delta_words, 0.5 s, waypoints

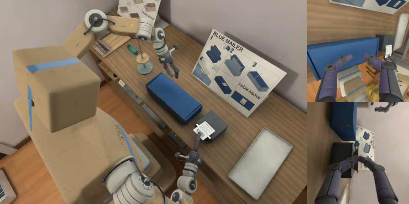R 112 936 294, 32 3 95, 3 -100 2, 0, tips 0 -6 145, 0 6 146. L 8 850 604, 33 87 -36, 58 -49 -65, 25, tips 0 21 146, 0 -20 147. Base. Camera 1029, -11 88 46, 99 12 0

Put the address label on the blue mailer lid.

R left 1 up 59 away 36 tipnear 12 ccw 2 tipleft 15t500514492i500479488 L right 0 tipaway 0 open 1t500500500i500500500
